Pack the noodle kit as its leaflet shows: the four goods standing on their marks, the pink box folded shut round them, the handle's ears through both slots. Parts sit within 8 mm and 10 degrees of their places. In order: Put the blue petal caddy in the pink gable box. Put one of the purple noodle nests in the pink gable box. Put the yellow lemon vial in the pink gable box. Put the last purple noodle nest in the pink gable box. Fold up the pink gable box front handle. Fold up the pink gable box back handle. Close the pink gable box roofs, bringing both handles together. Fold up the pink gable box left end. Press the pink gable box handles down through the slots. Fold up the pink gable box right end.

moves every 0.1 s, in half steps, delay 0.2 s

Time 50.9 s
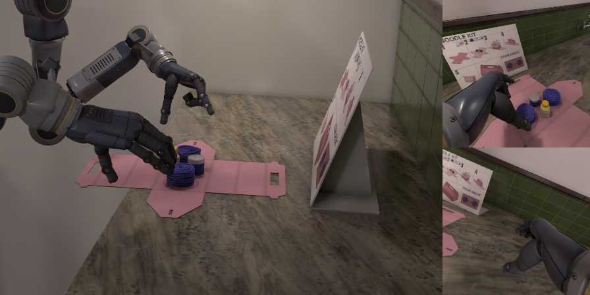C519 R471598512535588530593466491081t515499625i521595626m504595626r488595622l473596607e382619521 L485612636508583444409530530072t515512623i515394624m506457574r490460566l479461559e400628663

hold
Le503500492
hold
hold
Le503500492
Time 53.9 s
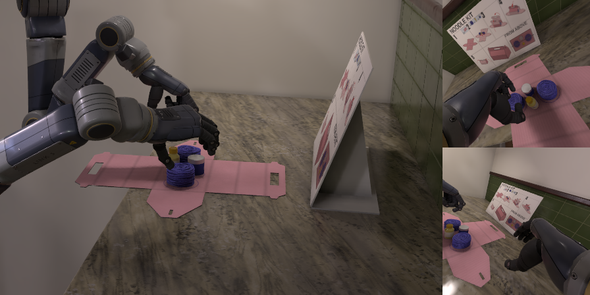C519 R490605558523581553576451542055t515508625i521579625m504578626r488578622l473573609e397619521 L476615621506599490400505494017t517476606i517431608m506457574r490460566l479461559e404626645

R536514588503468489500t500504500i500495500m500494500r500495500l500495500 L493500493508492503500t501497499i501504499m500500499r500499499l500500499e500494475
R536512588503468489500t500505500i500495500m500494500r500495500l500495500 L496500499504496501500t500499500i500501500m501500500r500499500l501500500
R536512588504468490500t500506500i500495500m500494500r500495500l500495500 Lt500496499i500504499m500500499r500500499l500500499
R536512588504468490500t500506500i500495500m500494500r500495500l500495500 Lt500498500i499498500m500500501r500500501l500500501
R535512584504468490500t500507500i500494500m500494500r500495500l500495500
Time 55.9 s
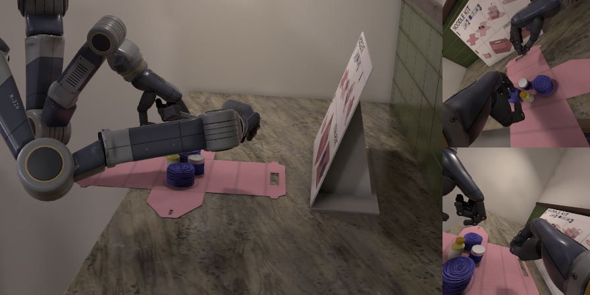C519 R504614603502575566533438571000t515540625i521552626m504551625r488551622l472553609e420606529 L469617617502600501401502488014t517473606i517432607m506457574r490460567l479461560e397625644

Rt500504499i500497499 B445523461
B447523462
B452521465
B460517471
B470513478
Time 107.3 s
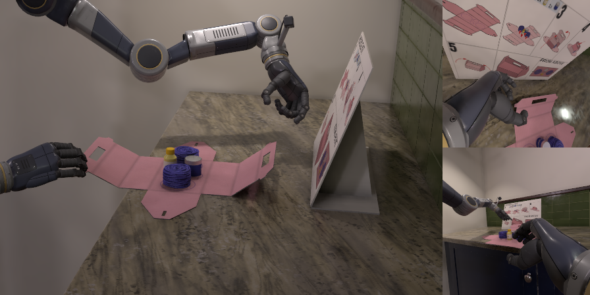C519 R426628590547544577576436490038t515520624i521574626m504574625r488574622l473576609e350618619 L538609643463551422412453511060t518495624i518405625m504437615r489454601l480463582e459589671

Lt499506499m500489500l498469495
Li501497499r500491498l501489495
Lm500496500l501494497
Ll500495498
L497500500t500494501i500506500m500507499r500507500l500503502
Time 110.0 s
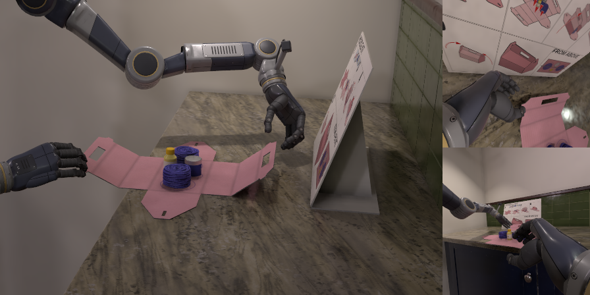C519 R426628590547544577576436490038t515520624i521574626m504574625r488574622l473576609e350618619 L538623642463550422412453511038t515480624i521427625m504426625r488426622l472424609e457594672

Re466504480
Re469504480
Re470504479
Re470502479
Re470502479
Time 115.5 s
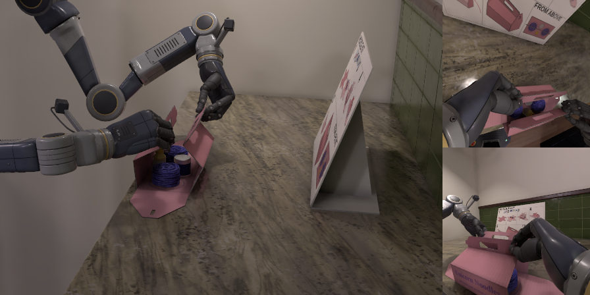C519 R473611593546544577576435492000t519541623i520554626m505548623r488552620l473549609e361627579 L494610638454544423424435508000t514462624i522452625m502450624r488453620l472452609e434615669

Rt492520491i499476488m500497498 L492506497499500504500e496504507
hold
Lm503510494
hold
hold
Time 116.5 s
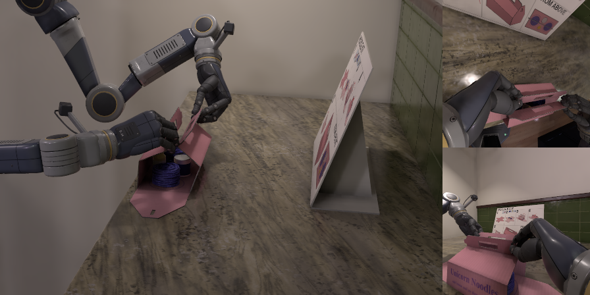C519 R475611593550546573573433492000t517541623i519554625m504549623r488552620l473549609e361627579 L492611638452542423427432509000t514462624i522452625m502451624r488454620l472452609e433616672

R497494523475520503500t500496500i501503499m500504499r500504500l500504500 L496500499500500497500m500510494
R496496524475520503500t499495500i500506499m500507500r500507500l500506500 L494500497499500493500
R494496523473520501500t498484500i501512499m500517501r500512501l499520500 L492500497499498490500
R494496520473520501500t497473500i501517499m500520502r500522502l499525500 L489498500497498486500m503511493
R496494518476522501500t497469499i501523498m500522502r500519502l499520501 L487498501497498483500
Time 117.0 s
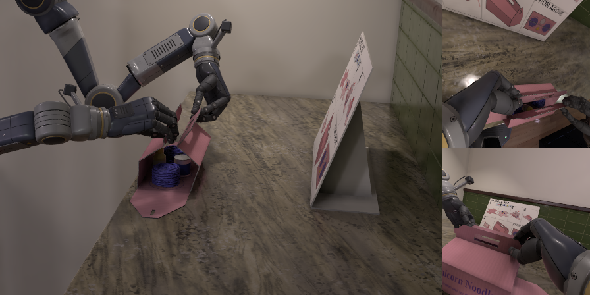C519 R476609597562563546574433494013t517533624i520564625m504557623r488559620l473558610e355627582 L491611638454544423424435509000t514462624i521451625m502451624r488454620l472452609e432617672

R496494521476522501500t497474498i500513500m500515501r500514501l500513500 L484500501499500479500
R496496521476520501500t498483498i500505501r500507500l501507499 L482498501499500476500m499510495
R497494517476520501500i500498501 L483498503497498475500
R498494516480518503500t501500499l500502499 L483498503495498475500
R500494514486512503500t501503500 L482498501496500476500
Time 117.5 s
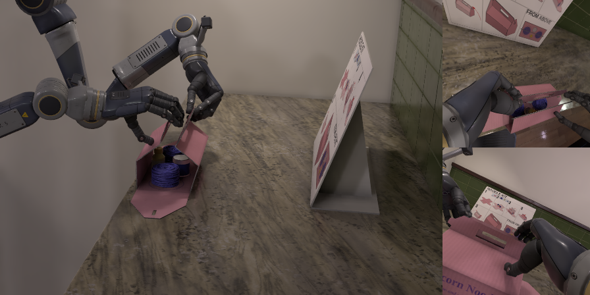C519 R475608601567571521574433495066t514500622i521582625m504580625r487580622l473581610e354627582 L488611639463550422414450509000t515462624i521451625m508451624r488453621l472452609e425620673

R501496510491506508500t501507501 L483498503496500476500
R506496506498502516500t501508501 L483496503497500477500
R510498504503500523500t501510501 L484498501497500480500
R511500503501498530500t501508500 L487498501497500483500
R511502500503498534500t500507500 L490498501497500489500t506469485m497511494
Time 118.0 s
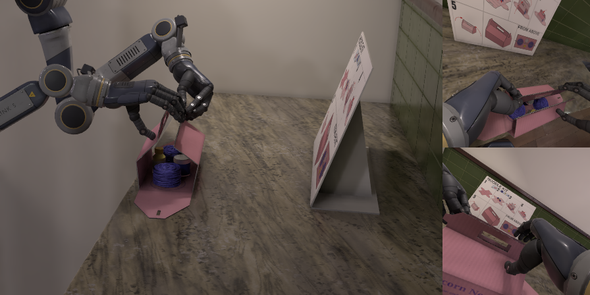C519 R476607604561579510579439495060t515505623i521581625m504580625r487581622l472583609e361627579 L484610639475555421405472510000t516462624i521451625m508450625r488453621l472452609e414625675

R511504500501498535500t500505500 L494496500499500493500
R508506500501498535500t500504501 L496494501
R508504500503498534500 L497494500
R506504500501498530500t500503501 L497492500
R503504500500498525500t500502501e551474486 L497492500
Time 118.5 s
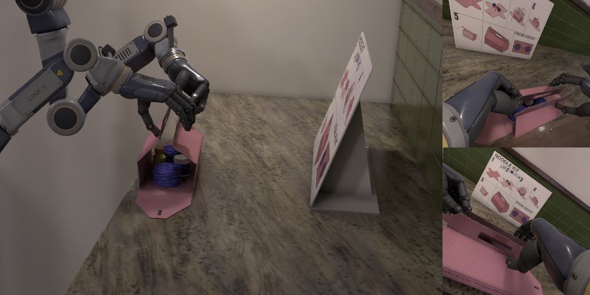C519 R479610604529595513596471495052t515513624i521581625m504580625r487581622l472583609e386621574 L483609639480556420403480511000t515462624i521451625m503451624r488453621l472452609e409626676

R501502501501498518500 L497492500
R500500500501500513500t500500501
hold
R499500499t500499500 Lm502511493r500502499
hold
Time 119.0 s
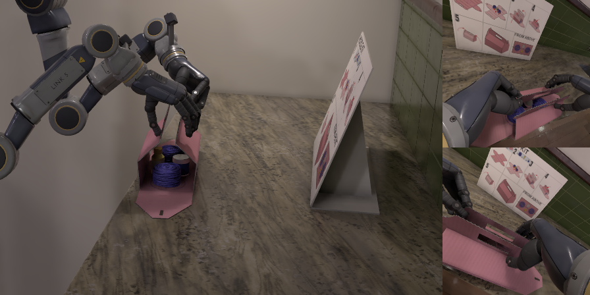C519 R479610605514598513599487496051t515514625i521581625m504580625r487581622l472583609e395617572 L483608639480556420403480510000t515462624i521451625m503451624r488453621l472452609e410626676

Rt500499499
Rt500499499
Rt500499500
Rt500499500
R499500499
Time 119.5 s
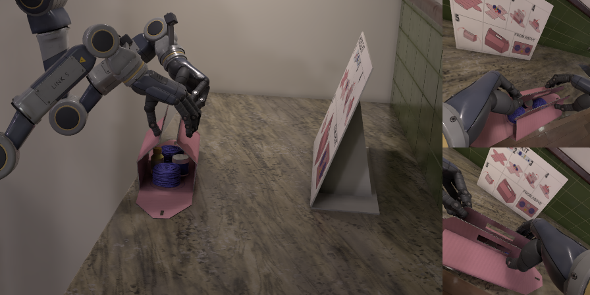C519 R479611604514598513599486496053t515512624i521581625m504580625r487581622l472583609e395617572 L483608639480556420403479511000t516462624i521451625m507451624r488455620l472452609e410626676

hold
hold
R494502500494494500500i500496500m500496500r500496500l500495500 Lt504476490i499512495m498509495
R494506500490488501500i500488500m500488500r500488500l500487500 Lt501492498i500504499m499503499
R492506500489488500500t500501500i500488500r500488500l500487500 Lt500501500i500499500m500499500r500499500l500499500
R492504500490488499500i500488500m500488500r500487500l500488500 Lt500502500i499497501m500498500r500497500l500497500
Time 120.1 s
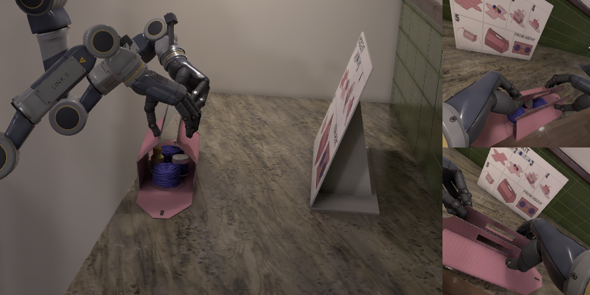C519 R479611604513598511599487500052t515512624i521579625m504578625r487579622l472580609e395617571 L483608639479556420403479511000t516462624i522451625m508451624r488455620l472452609e410626676

R492500500t500505500i500501500m500502500r500497500l500499500 Lt500502499i500496500m501497499r500496500l500496500
R490500499t500509500i500501500m500503500 L497498503t500503499i500495500m501496500r500495500l499495500
R489502500t500513499i500498499m500500499r500501500l500502500 L497494523t500510499i501486499m500490500r500485501l499482501
R492504500i500493498r500497499l500497500 L498488547t499515499i500483500m498489501r499480502l500484500
R494506500t500508499i500490498m500495499r500498499l500495500 L497488571499498499500t499513500m497488501
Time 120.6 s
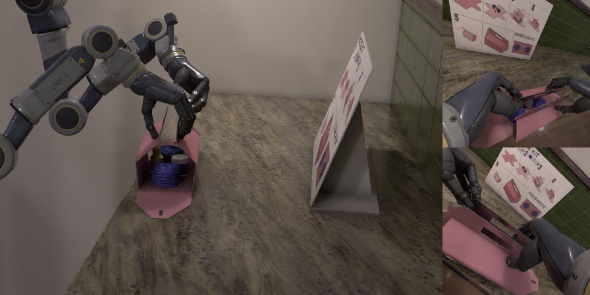C519 R477612604513599507599487507041t516515624i521571626m504570625r487568622l472569609e394617571 L483608639479556420403479511003t516466624i521449626m508448624r488451620l472448609e410626676

R497506500t500506499i500491498m500496499r500498499l500495500 L492492583499498496500t499504500i500492499m498492500r500491501l501493499
R497508500t500502500i500496500m500497500 L482506593497494489500t500498501i499497500m498494501r500497500l501495500
R497510500t500502500i500499500l500497500 L474520596496490482500
R496512499t500503500i500499501m500498501 L471526590494490480500t500497500r500499500
R496512499t501505499i500497500m500497500l500497500 L474524579493490482500m499499500
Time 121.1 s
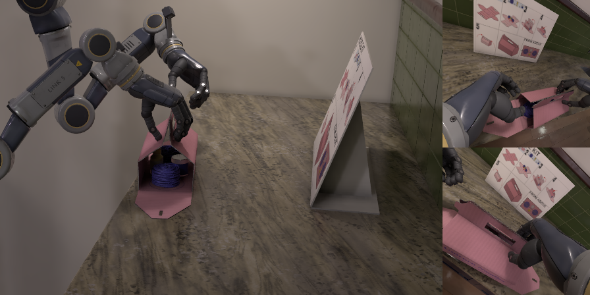C519 R476614604513599507599486507023t515526623i521563624m504565624r487566621l472564609e392618571 L481608662486556418401486507031t515478624i521431626m505432625r487431622l472429609e408626679

R497510500t500502500i500498500m500498500r500501500 L484516547497494489500
hold
L499500499500500500500
hold
hold
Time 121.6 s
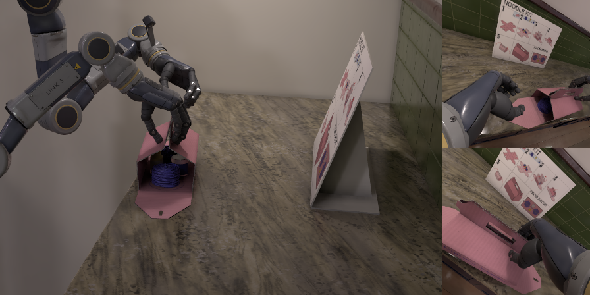C519 R476615604513599507599486507019t515528623i521562625m504563625r487566621l473561609e391619571 L477612675497554416400497502030t515476624i521431626m504431625r487430622l473428609e403627679

hold
L494504514500498497500
R499504499497500500500 L491508528499498493500
L491506523
R497502500500500500500
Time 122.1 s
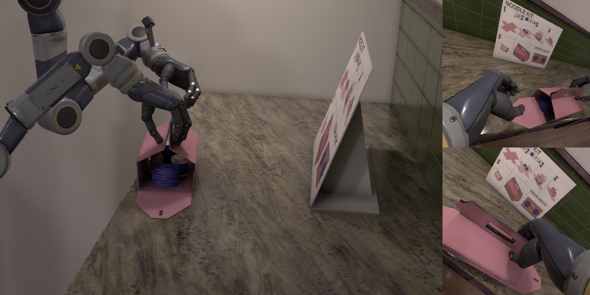C519 R476615604513599506599486507019t515528623i521562625m504564625r487567621l473561609e391619571 L477613677499554416400498501030t515476624i521431626m504431625r487430622l473428609e403627679

R499500499
R499496499
R497494500
R496494499t500503500i500497500m500497500l500498500
R496494499
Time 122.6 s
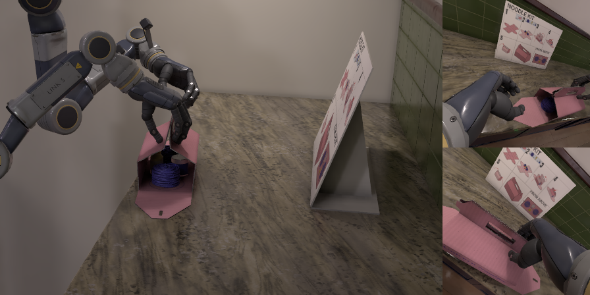C519 R476615604513599506599486507020t515528623i521562625m504564625r487567621l473561609e391618571 L476613679499553415400500501030t515476624i521431626m504431625r487430622l473428609e402627679

R499494499t500504500m500497500
Rt501506499i500495499m500496499l500498500
R497498500t501507498i499494498m500496499l500497500
R497498500t501508498m500496499
Rt501508498i499494498m500496499
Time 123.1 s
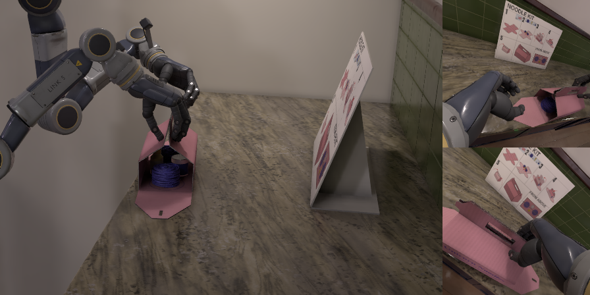C519 R476613604513599506599486507013t515531623i521559625m504560625r487567621l473558609e392618571 L476613679499553415400500501030t515476624i521431626m504431625r487430622l473428609e402627679

Rt500507498
R497498500t500508498i500494499l500499500
Rt501508498i500494499m500497500
R497498497t501508498r500499500l500499500
R497498497t501509497i500492497m500496499l500498500
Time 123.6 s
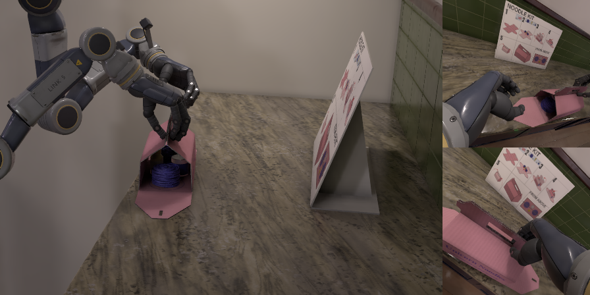C519 R476613604513599506599487507004t516537622i520556624m504556624r487567621l473556609e393618571 L476613679499553415400500501030t515476624i521431626m504431625r487430622l473428609e402627679

Rt501509497i500491497m500496499l500497500
Rt501510497m500495499r500499500
Rt501512496i499490497m500495498
Rt501514495i499489496m501494498r500499500
Rt502516494i499488496r500499500
Rt502517493i499487495m501493497r500498500
R497500500t501519492m500493497
Rt501520492i498486494m500492497r500498500
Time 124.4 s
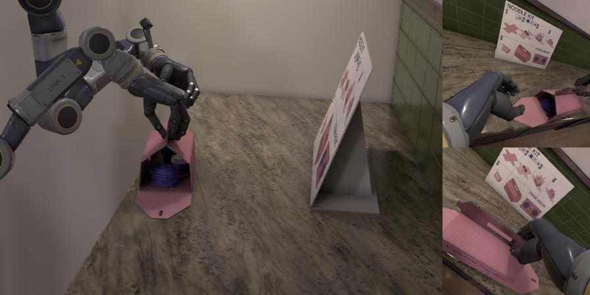C519 R476613604513599506599486507000t516539622i521553625m504554625r487564621l473553609e393618571 L476613679499553415400500501030t515476624i521431626m504431625r487430622l473428609e402627679

Rt502521491i499485493r500498500
Rt502522490i499484493m501491496l501499500
Rt502523490r500498500
Rt502524489i496483493r500498500
hold
Ri497483492r500498499l500498499
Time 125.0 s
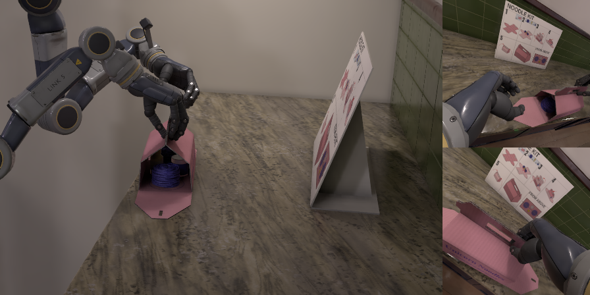C519 R476613604513599506599486507000t516539623i522553625m505553625r487561621l473553609e393618571 L476613679499553415400500501030t515476624i521431626m504431625r487430622l473428609e402627679

R497498500 L501500501
R497480500 L520510506500504500500
R499458501 L540522512500512500500
R507444501501506499500t501526488i492484492l500499500 L564534519500518500500
R516440502503512500500 L579544523500522500500
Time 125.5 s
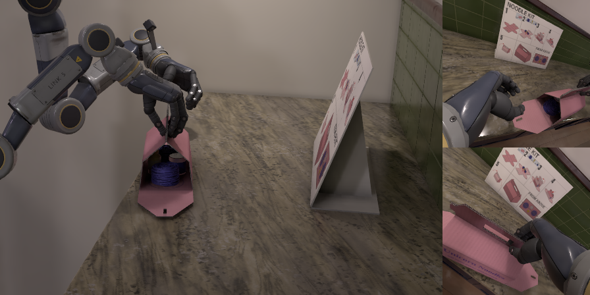C519 R476610604513599506599486507000t518538623i527550625m505552625r487559620l474553609e394617571 L479615680497553415400500503030t515476624i521431626m504431625r487430622l473428609e405627680

R523448503504518501500 L582546523500522500500
R524460502506520500500 L576542520500520500500
R524466502504520499500 L558530516501516499500
R523466500504520499500 L537520512501510499500
R518470499503518500500 L517510506501504499500
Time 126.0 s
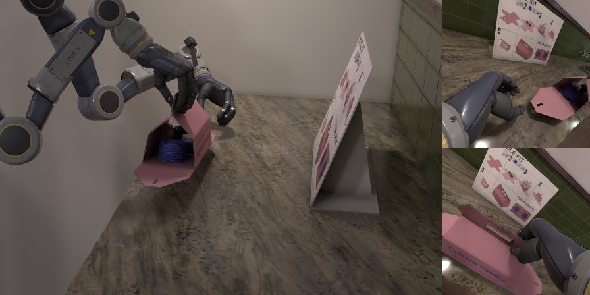C519 R482597605514599507599487493000t517539623i521552625m505551624r487559620l474552609e406609572 L500626686480552417403499523030t515476624i521431626m504431625r487430622l473428609e427620686

R514476500503514500500
R506486500503508500500
L497498497
hold
hold
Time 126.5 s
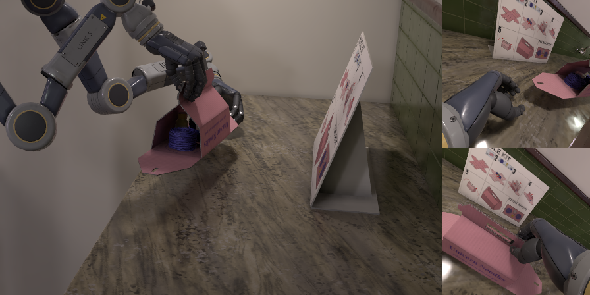C519 R487592605514599507597487480000t517539623i521552625m505551624r487559620l474552609e412603575 L504629687477552418404500527030t515476624i521431626m504431625r487430622l473428609e433617689

L494500483501502499500
Ri498482491m500494497l499500500 L489502463501506499500
L485500448
L483498443500502500500
L485500453500502500500
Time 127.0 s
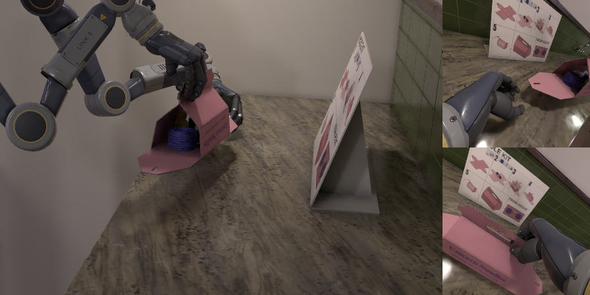C519 R487592605514599507597487480000t517539623i522552625m505551624r487559620l473552609e412603575 L502629681475553419404500529030t515476624i521431626m504431625r487430622l473428609e430618686

R497500500 L487498467
R497512500 L490486479
R496526499499500499500 L493476487
R493532499497502500500 L493478487
R494534500 L492486483
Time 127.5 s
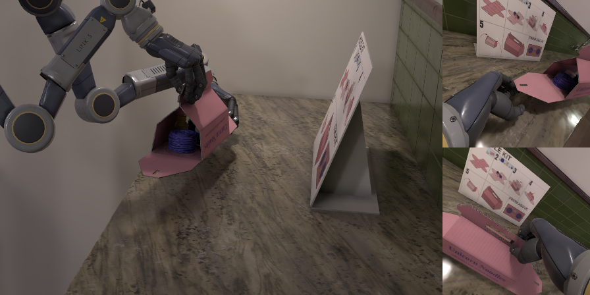C519 R487594605515599507597487480000t517539623i522552625m505552624r487559620l473552609e412604575 L500628672475553419405500530030t515476624i520431626m504431625r487430622l473428609e426621683

R494538500499500501500 L490486479i501499499
R494540500 L490482473
R494540500497500500500 L487484467
R494538500 L486488466
R493538499497500500500 L487492465
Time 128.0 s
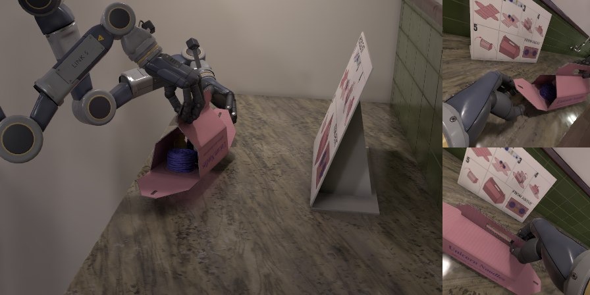C519 R486605605514599505597488480000t517539623i522552625m505552625r487559620l473552609e406609575 L498623667475553419405500530030t515476624i521431625m504431625r487430622l473428609e424621681

R493536501 L486494463i500500501
R494526500 L486494463
R494518500499500501500 L486492466
R497514500 L490490470
L492490474i500501500
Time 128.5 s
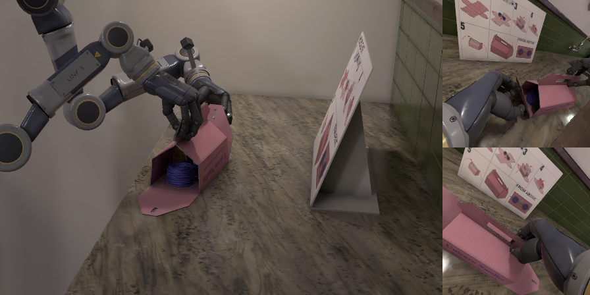C519 R485613606514599503597487480000t517539623i522552625m505552624r487559620l473552609e400614575 L495621657475553419405500530030t515476624i521430626m504431625r487430622l473428609e419623678

L493492484
hold
Rt503525488i498481491m500494498l501499500
hold
hold
hold
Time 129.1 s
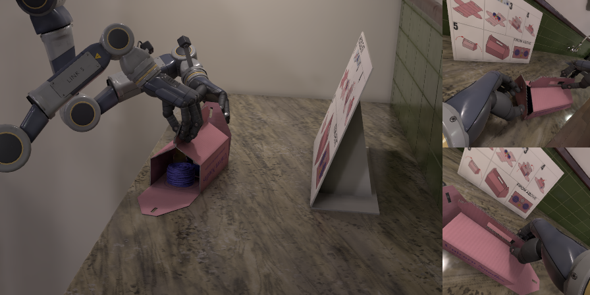C519 R485614606514599502597487480000t517539623i521552625m505552624r487559620l473552609e400614575 L494620653475553419405500530030t515476624i521431626m504431625r487430622l473428609e416624677

R496506499 L497498494
R494506500 L494496489
R494508500 L493494484i499500499
R494508500 L492494483
L492494483i500499499
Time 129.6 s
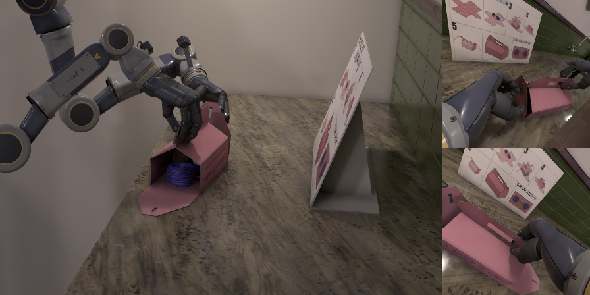C519 R485614606514599502597487480000t516539623i519552625m505552624r487559620l473552609e400614575 L493619652475553419405500530030t515476624i521431625m504431625r487430622l473428609e415624677

L493496484499498501500i500499500
L496496487
L494496489i500499501
L494498489
L496498490
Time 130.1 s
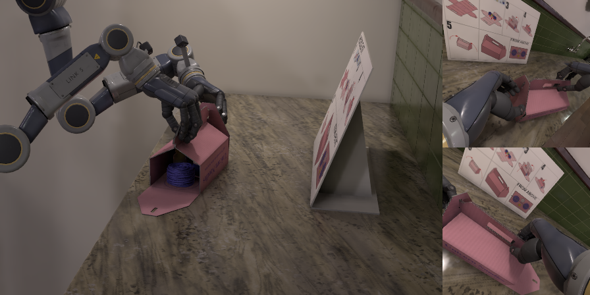C519 R485614606514599502597487480000t517539623i519552625m505552624r487559620l473552609e399614575 L492618648475553419404500529030t515476624i520431625m504431625r487430622l473428609e414625676

Li501500500
L496498496
hold
hold
R499498499500500500500
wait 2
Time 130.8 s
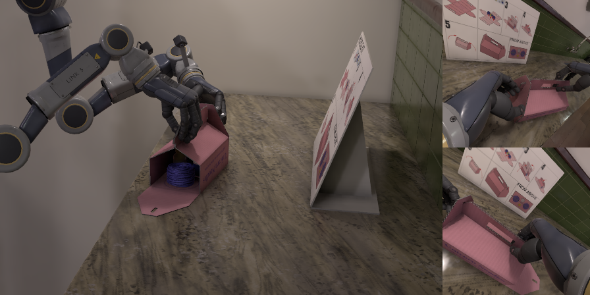C519 R485614606514599502597487480000t516539623i519552625m505552624r487559620l473552609e399614575 L491618647475553419404499529030t515476624i521430625m504431625r487430622l473428609e412625676

Li501500501
R497498500t502525487i500482490m500495498
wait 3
Rt502524489i499483491 L497496500i500499500
Rt501512496i500491497m500498500 L503484517t500501500i500498500m500499500r500499500l500499500
R497498500500500500500t500499500i499500500m500501500l500501500 L511468534501500499500
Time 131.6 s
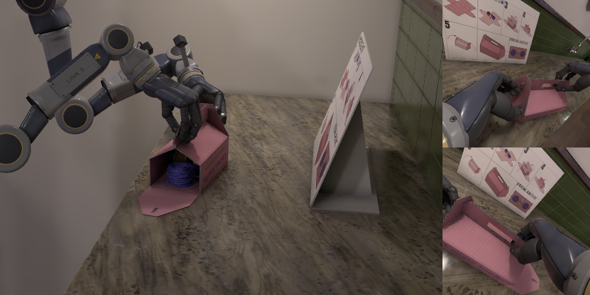C519 R485614605514599501597487480000t516538623i520552625m505552624r487559620l473552609e400614575 L491618647475553419404499529030t515476624i521431626m504431625r487430622l473428609e413625676

Rt500498500i499501500m500502500r500502500l500502500 L517446531511498497500
R497496497t500497500i500503500m500503500r500503500l500502500 L515426516521500493500
R494482489503500500500t500497500i500504500m500504500r500505500l500504500 L513418496531502489500
R489464477t500491501i500511500m500511501r500510501l500512500 L510420479535502487500
R485442465503500500500t499490501i500513500m500512500r500511501l500517500 L502434462535502487500
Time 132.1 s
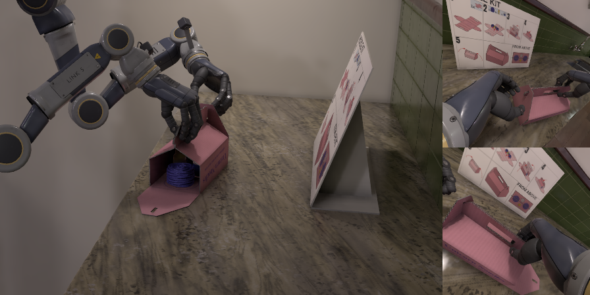C519 R485614605514599501597487480004t516535623i521555625m505554624r487561620l473553609e400614575 L495605653477562425404500529032t515477624i521429626m504430625r487429622l472427609e427620677

R482430456506500500500i500511500m500512501r500507501 L493454448534502486500
R476444445517502500500r500501501l500508500 L485478431533504482500
R471466436528502500500m499503500 L476498419531506480500
R469486432534504500500 L471508414528508480500
R471498436537504500500 L471512419526506483500
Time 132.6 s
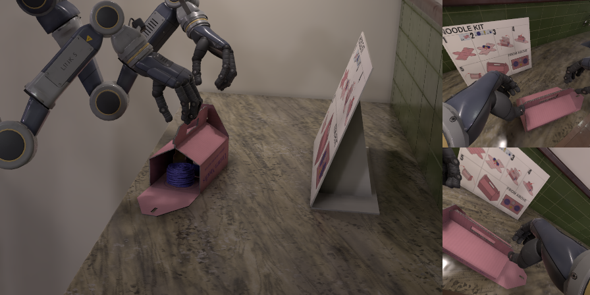C519 R480600594514598511597489478028t515525624i520568625m505569625r487571621l473571609e402612570 L495594640487586450405504532032t515477624i521429626m504430625r487429622l472427609e434616672

R472502440537504500500 L476512436518504487500
R471504442535504499500 L483508457513504490500
R472512440537504497500 L492504480
R471522439537502497500
R469544435535502496500 L499500501500500500500
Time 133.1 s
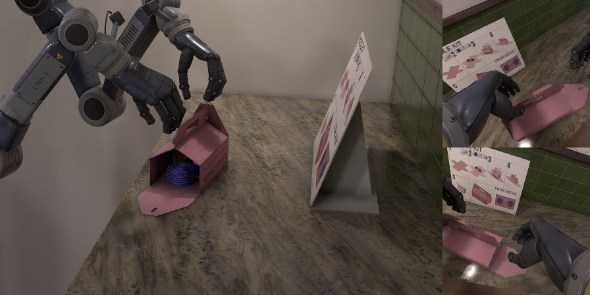C519 R474599579515590540596496473029t515525624i520569625m504569625r487570622l473571609e394616568 L490597624496594467408509537032t515477624i521429626m504430625r487429622l472427609e431617669

R469564432535502493500
R471578433534500492500
R474584436530500490500
R475580440528502492500
R476572448524502493500
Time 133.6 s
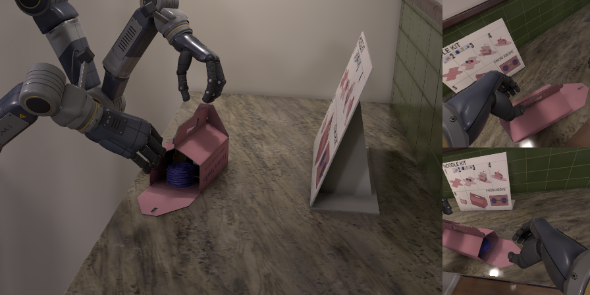C519 R465614561521568570596501471029t515525624i520569625m504569625r487570622l473571609e377624570 L490597623496595468408509537032t515477624i521429626m504430625r487429622l472427609e431617669

R482554462517500494500
R486538474513500496500
R493518487
hold
R499500501500500500500
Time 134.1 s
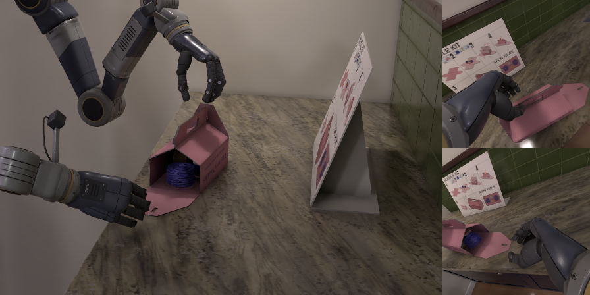C519 R461629550525553581596500470029t515525624i520569625m504569625r487570622l473571609e374625571 L490597623496595468408509537032t515477624i521429626m504430625r487429622l472427609e431617669

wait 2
R499498501
hold
R499496504
L499500504
hold
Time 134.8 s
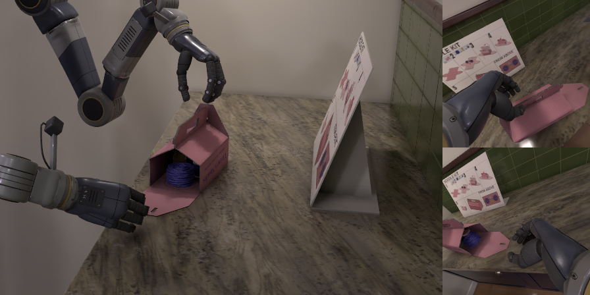C519 R461629549525553581595501470029t515525624i520569625m504569625r487570622l473571609e374625571 L490597623496595468408509537032t515477624i521429626m504430625r487429622l472427609e431617669

hold
hold
L496518493t500495500i500507499m500505499r500505500l500504500
L493538484m500505499
L492544483i500507500m500505500r500505500l500505500
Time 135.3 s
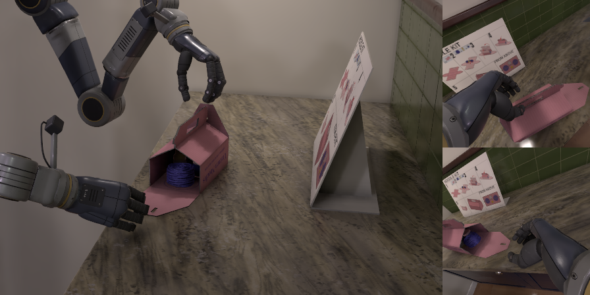C519 R461629550525553581596501470029t515525624i520569625m504569625r487570622l473571609e374625571 L490598624496595468408509537032t515477624i521429626m504430625r487429622l472427609e431617669

L493536487t500496500i500505500m500504500r500506500l500505500
L494520494t500497500i500504500m500504500r500505500l500506500
Lt500496500i500506500m500505500r500506500l500506500
Lt500496500m500504500r500506500l500506500
L499498501t500496500i500505500m500504500r500506500l500506500
